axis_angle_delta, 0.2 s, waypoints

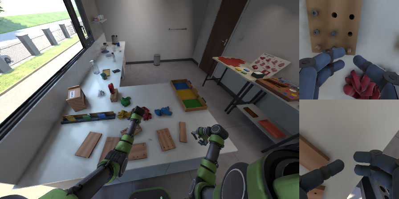R 434 -437 904, -3 -1 -100, -82 -58 3, 14, tips 0 -16 130, 12 15 130, -12 14 130. L 671 55 907, 3 0 -100, 88 47 3, 13, tips 0 15 145, 12 -15 147, -12 -14 147. Base. Head -6 43. Camera 117 -10 1710, 72 -7 -69, -10 -99 0

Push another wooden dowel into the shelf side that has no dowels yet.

right position: 0.0 0.0 0.0; gripper: 1.4; thumb: 0.0 0.0 0.0; index: 0.0 0.1 0.1; middle: 0.0 -0.1 -0.1
left position: -0.1 0.0 0.0; rotation: 0.59 -0.80 0.02 0.5; gripper: 1.3; thumb: 0.0 0.0 0.0; index: 0.0 0.0 0.0; middle: 0.0 0.0 0.0
base: 0.0 0.1 0.0
